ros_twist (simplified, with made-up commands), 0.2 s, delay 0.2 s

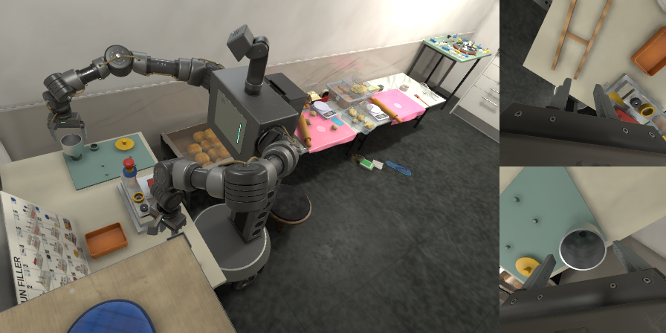R 664 -412 131, 0 0 -100, 94 -33 0, 104. L 487 253 202, 0 0 -100, 43 -90 0, 41. Base. Camera 684 779 1118, -48 -52 -71, -83 53 17

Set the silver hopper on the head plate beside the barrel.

right_twist: {linear: {x: 0.001, y: 0.000, z: -0.071}, angular: {x: 0.00, y: 0.00, z: 0.00}}
right_gripper: {position: 0.104}
left_twist: {linear: {x: 0.000, y: 0.000, z: 0.000}, angular: {x: 0.00, y: 0.00, z: 0.00}}
left_gripper: {position: 0.041}
cmd_vel: {linear: {x: 0.000, y: 0.000}, angular: {z: 0.00}}
